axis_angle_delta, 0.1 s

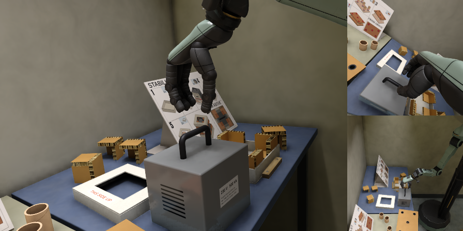R 504 466 253, 0 1 -100, 96 27 0, 42, tips 20 26 149, 27 86 150, 5 87 150, -16 87 145. Base. Camera 58 786 354, 83 -51 -22, -54 -84 -10

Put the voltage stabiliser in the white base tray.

position: -0.1 0.9 -1.0; gripper: 4.2; thumb: 0.0 0.0 0.0; index: 0.0 0.0 0.0; middle: 0.0 0.0 0.0; ring: 0.0 0.0 0.0
base: 0.0 0.0 0.0
